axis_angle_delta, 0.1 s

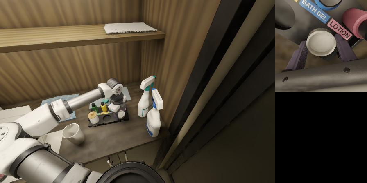R 644 36 114, 1 0 -100, 80 -60 1, 56. Base. Camera 253 -13 643, 74 -12 -67, -16 -99 0

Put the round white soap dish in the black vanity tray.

position: 0.0 0.0 0.0; rotation: 0.93 0.12 0.34 0.1; gripper: 7.1
